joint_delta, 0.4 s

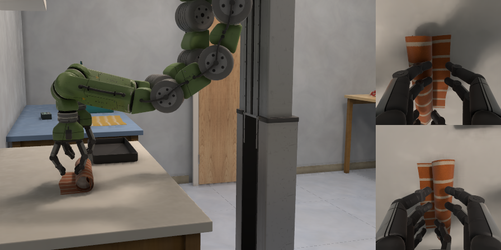R joints -16 0 46 58 131 132 -32, 520 -75 80, 0 0 -100, -100 1 0, 25, tips 18 -21 146, 18 21 147, -18 21 146, -18 -21 147. L joints -19 15 29 57 136 126 -26, 550 39 57, 0 0 -100, 100 -2 0, 25, tips 18 21 147, 18 -21 147, -18 -21 147, -18 21 147. Torso joints 761. Base. Camera 545 1453 407, -25 -96 -15, -97 25 0

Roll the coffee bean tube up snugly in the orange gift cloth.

R478381526594495507517501t500499500i500500500m500500500r500500500 L501506496496503495502501t500501500i500499500m500500500r500500500 B500500500
